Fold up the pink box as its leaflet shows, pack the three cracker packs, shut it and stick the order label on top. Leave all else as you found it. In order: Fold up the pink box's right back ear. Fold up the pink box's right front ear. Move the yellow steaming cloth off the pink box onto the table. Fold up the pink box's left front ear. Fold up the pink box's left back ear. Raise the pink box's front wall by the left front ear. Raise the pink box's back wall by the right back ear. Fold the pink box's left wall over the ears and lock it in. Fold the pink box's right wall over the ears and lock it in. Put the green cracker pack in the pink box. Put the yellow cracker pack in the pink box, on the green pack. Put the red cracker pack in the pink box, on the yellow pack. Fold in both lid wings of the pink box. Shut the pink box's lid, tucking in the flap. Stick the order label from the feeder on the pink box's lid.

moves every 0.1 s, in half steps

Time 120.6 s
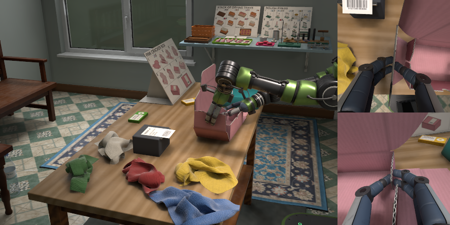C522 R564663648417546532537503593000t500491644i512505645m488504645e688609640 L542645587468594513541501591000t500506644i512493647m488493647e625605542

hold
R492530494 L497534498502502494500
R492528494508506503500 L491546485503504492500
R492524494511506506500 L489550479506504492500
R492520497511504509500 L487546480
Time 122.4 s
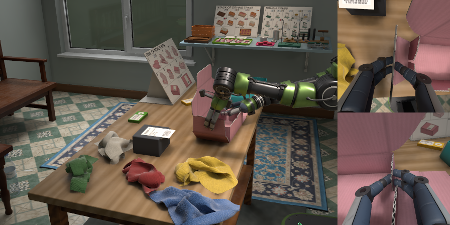C522 R564662648416541534538500593000t500491644i512505645m488504645e688609640 L541649584471594517543497590000t500507644i512494646m488494646e624605541

hold
hold
hold
R495520496 L503512512497500498500
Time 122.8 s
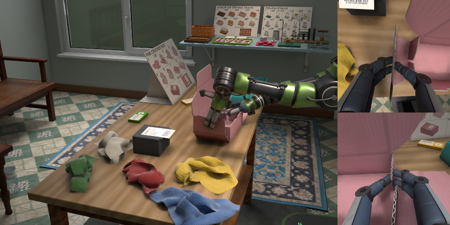C522 R564662648416541534538499593000t500491644i512505645m488504645e688609640 L541649584471594517543497590000t500507644i512494646m488494646e624605541

L508502526493498500500
L514494538489496501500
L514492544489496501500
L512500534
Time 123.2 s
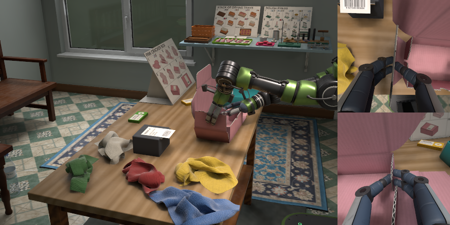C522 R564662648416541535538500593000t500491644i512505645m488504644e688609640 L543645589468594512541502591000t500507644i512494646m488494646e625605542

hold
hold
L498518506498500496500
hold
